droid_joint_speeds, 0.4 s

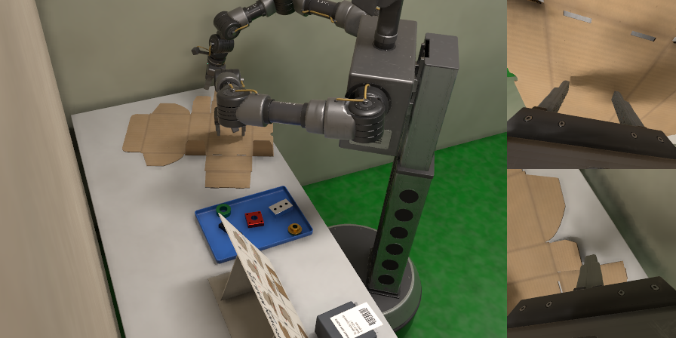R joints 92 27 -114 70 -55 -2 -57, 692 -278 66, 31 2 -95, 21 -98 5, 0. L joints 84 0 -103 76 -61 -3 89, 536 -60 33, 6 -26 -96, 97 23 0, 80. Torso joints 711. Base. Camera 86 1541 1370, 16 -72 -68, -97 -23 1

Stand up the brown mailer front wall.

[-0.13, -0.07, -0.02, -0.14, 0.10, -0.02, -0.05, 1.00, -0.06, -0.01, -0.03, -0.06, 0.05, -0.03, -0.05, 0.28, 0.000, 0.000, 0.000, 0.000]
